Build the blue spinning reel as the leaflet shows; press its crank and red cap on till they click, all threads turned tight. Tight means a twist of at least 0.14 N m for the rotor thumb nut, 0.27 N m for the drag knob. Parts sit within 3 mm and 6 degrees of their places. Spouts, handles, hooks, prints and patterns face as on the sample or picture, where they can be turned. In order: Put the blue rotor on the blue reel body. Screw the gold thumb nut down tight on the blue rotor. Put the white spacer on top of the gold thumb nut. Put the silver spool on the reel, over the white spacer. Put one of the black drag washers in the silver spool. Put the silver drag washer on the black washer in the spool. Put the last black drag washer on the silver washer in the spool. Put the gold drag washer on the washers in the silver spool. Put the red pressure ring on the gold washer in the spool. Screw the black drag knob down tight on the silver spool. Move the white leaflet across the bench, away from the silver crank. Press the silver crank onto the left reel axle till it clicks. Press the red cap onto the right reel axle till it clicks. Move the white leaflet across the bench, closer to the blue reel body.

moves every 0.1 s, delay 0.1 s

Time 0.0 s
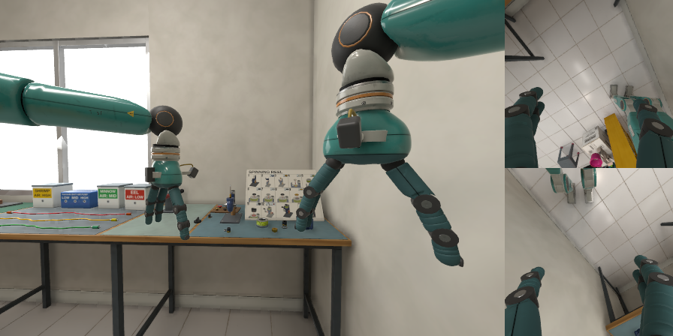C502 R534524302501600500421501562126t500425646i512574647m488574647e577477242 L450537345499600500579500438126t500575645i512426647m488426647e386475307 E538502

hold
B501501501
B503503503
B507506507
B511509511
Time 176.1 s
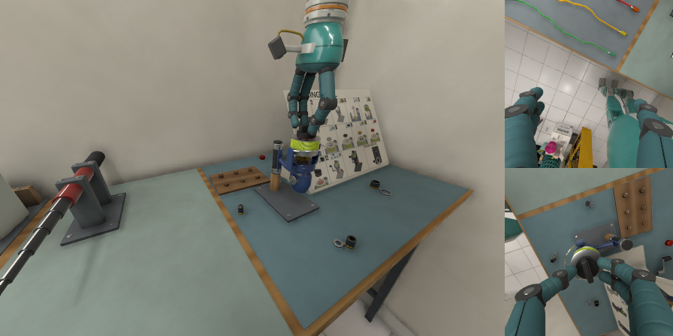C526 R526517332499600506476494597030t500474645i512520646m488521647e601449318 L407484196500600500562500578126t500575645i512426647m488426647e407452126 E454526

R500499500500487500500
R500493500500487500500m500500499
R501486500500489500500
R501481500500493500500
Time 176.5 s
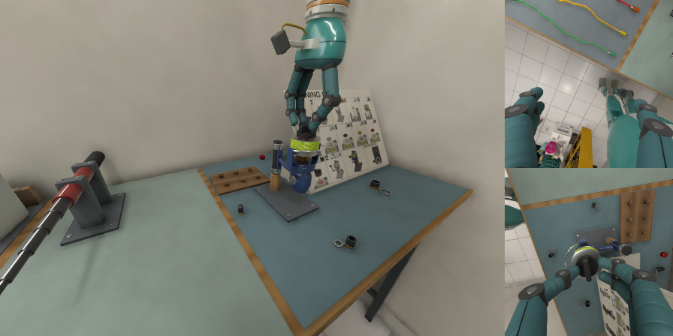C526 R526514332498600505460494592026t500478645i512521646m488521647e601449317 L407484196500600500562500578126t500575645i512426647m488426647e407452126 E454526

R500481500
R500488500
hold
hold
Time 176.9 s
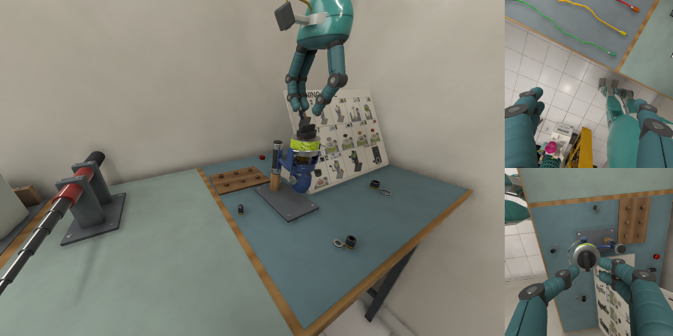C526 R527508332497600505457494590026t500478645i512521646m488521646e602447316 L407484196500600500562500578126t500575645i512426647m488426647e407452126 E454526

hold
Rt500482500i500484497m500485498
Rt500473500i500479492m500479492
Rt500477500i500479491m500479491
Ri500485493m500484492
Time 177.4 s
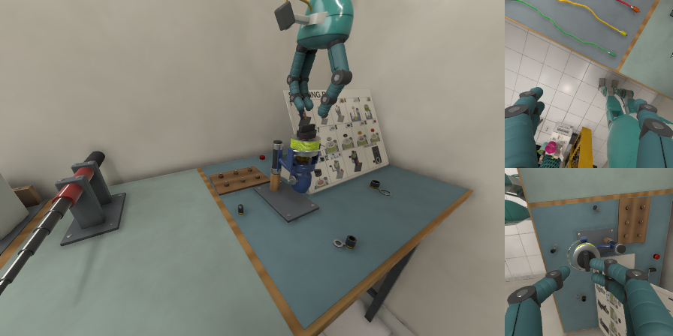C526 R527508332497600505457494590030t500459646i512505642m488506642e602447316 L407484196500600500562500578126t500575645i512426647m488426647e407452126 E454526

Ri500492496
hold
hold
hold
hold
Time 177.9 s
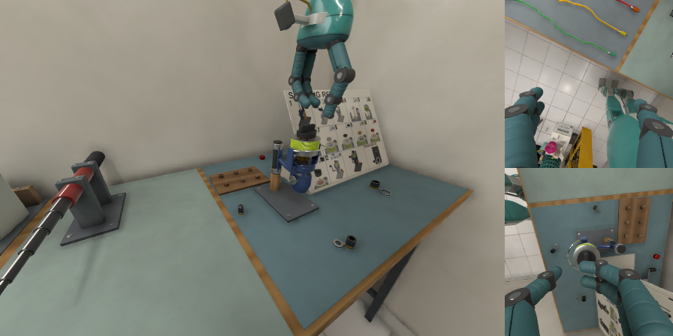C526 R526508332497600505457494590026t500452645i512495636m488495636e602447316 L407484196500600500562500578126t500575645i512426647m488426647e407452126 E454526

R502492502500496500500
R506485504499490501500
R514486508498480502500
R521491513498470503500
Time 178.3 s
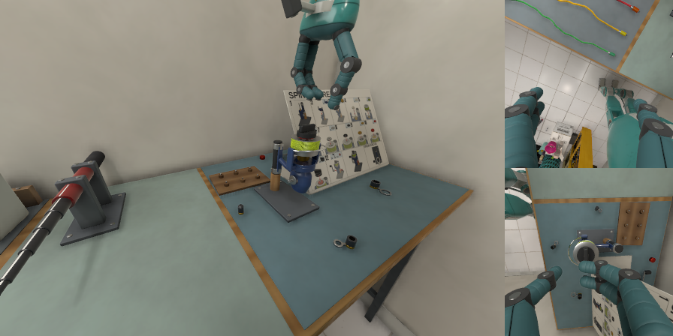C526 R528504333496600503447495584026t500452645i512495636m488495636e603446315 L407484196500600500562500578126t500575645i512426647m488426647e407452126 E454526

R524493516497465503500
R525492517496463503500
R524492517496462503500
R524493516496462502500
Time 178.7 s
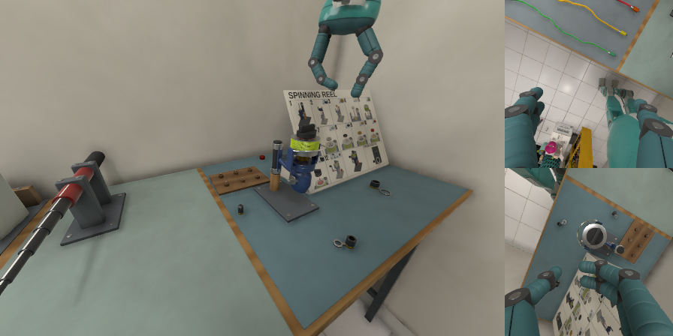C526 R539500340491599494412495546026t500452645i512495636m488495636e609442307 L407484196500600500562500578126t500575645i512426647m488426647e407452126 E454526

R524492516496463500500
R523492516496463500500
R523493516496463500500
R523493516496464499500
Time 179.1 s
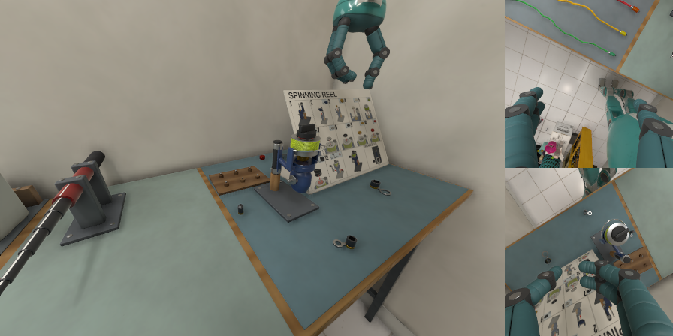C526 R550497347495598483400494492026t500452645i512495636m488495636e609442307 L407484196500600500562500578126t500575645i512426647m488426647e407452126 E454526

R522493515496464497500
R522493515496464497500
R521493514497465497500
R521493514497466497500
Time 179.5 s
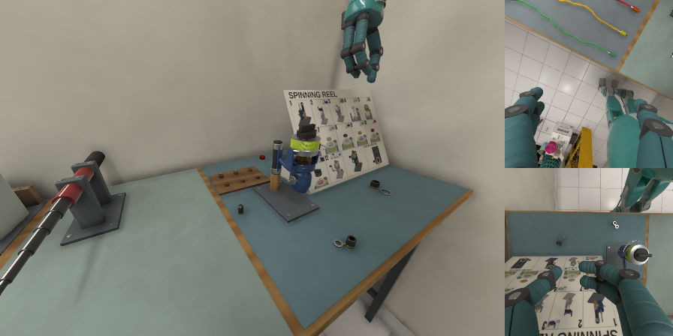C526 R560494354509597477418494442026t500452645i512495636m488495636e606445312 L407484196500600500562500578126t500575645i512426647m488426647e407452126 E454526

R521493514497466496500
R520493514498466495500
R520493513499466495500
R520493512499467496500
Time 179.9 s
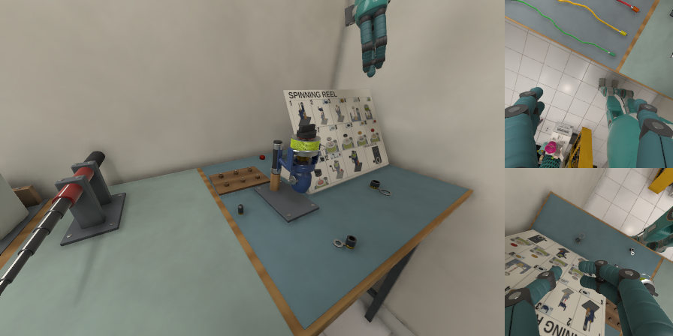C526 R570490360525595482457495410026t500452645i512495636m488495636e604446314 L407484196500600500562500578126t500575645i512426647m488426647e407452126 E454526

R521494512500468496500
R521494512500468495500
R519494511500470495500
R517494510501473496500
